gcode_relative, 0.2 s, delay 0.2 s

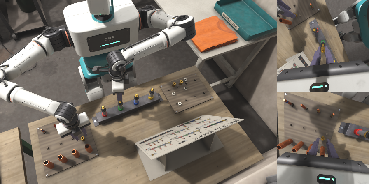R 449 -263 61, 0 0 -100, -14 99 0, 32. L 366 -33 169, 0 0 -100, -96 29 0, 17. Base. Camera 831 -149 991, -47 22 -85, 37 93 3

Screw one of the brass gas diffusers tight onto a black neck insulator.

T2 G91 G1 X0.1 Y0.0 Z-3.0 A0.0 B0.0 C0.0 S0.0
